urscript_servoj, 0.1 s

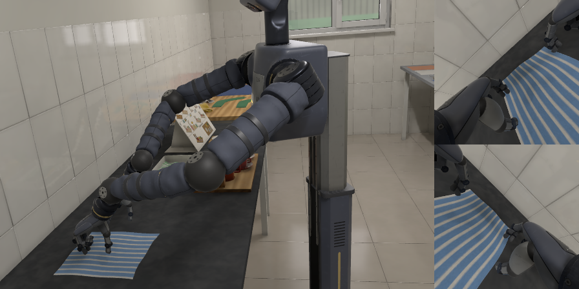R joints 70 22 -105 80 32 -61 93, 605 -85 65, 0 0 -100, 99 -15 0, 58, tips 15 11 124, 24 83 125, 6 83 125, -9 40 66, -21 39 59. L joints 61 24 -83 64 53 -42 26, 659 103 70, -4 1 -100, -91 41 4, 57, tips 15 -11 124, 24 -83 125, 7 -82 125, -10 -40 66, -21 -39 59. Torso joints 806. Base. Camera 438 1222 706, -14 -94 -31, -98 17 -8
servoj([1.2167, 0.3816, -1.8308, 1.4043, 0.5615, -1.0567, 1.6203]) # right
rq_move(102) # right
set_thumb([0.015, 0.011, 0.124]) # right
set_index([0.024, 0.083, 0.125]) # right
set_middle([0.006, 0.083, 0.125]) # right
set_ring([-0.009, 0.040, 0.066]) # right
set_little([-0.021, 0.039, 0.059]) # right
servoj([1.0643, 0.4177, -1.4409, 1.1201, 0.9309, -0.7294, 0.4470]) # left
rq_move(103) # left
set_thumb([0.015, -0.011, 0.124]) # left
set_index([0.024, -0.083, 0.125]) # left
set_middle([0.007, -0.082, 0.125]) # left
set_ring([-0.010, -0.040, 0.066]) # left
set_little([-0.021, -0.039, 0.059]) # left
set_torso([0.806])
set_base([0.000, 0.000, 0.0000])

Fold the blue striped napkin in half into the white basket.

servoj([1.1846, 0.3390, -1.8232, 1.3270, 0.5508, -1.0494, 1.6375]) # right
rq_move(100) # right
set_thumb([0.015, 0.010, 0.124]) # right
servoj([1.0613, 0.3597, -1.4372, 0.9748, 1.0344, -0.6712, 0.2852]) # left
set_base([0.000, 0.000, -0.0005])
